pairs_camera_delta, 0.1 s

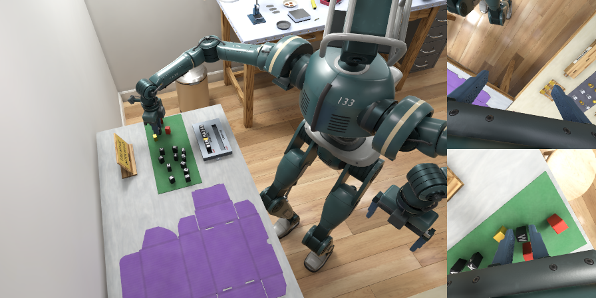R -270 -84 1387, 4 64 77, 14 -77 63, 26. L 418 199 840, 4 64 77, 66 56 -50, 110. Base. Camera 1031, -4 -64 -77

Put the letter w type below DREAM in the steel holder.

R: grip=-17 | base forward=+0 left=+0 turn_left=+0.0
